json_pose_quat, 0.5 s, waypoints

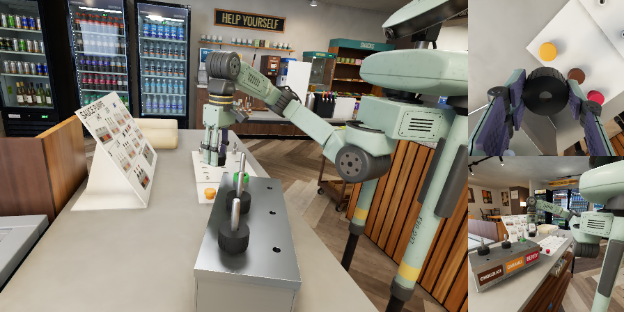R 640 -4 146, 1 0 -100, -55 -84 0, 46. Base. Camera 607 688 397, -2 -94 -34, -100 -1 8
{"arm": {"position": [0.640, -0.004, 0.146], "rotation": [0.000, -0.958, 0.287, -0.003], "gripper": 0.046}, "base": [0.000, 0.000, 0.000]}

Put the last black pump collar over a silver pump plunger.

{"arm": {"position": [0.617, 0.078, 0.230], "rotation": [0.000, -1.000, 0.001, -0.003], "gripper": 0.037}}
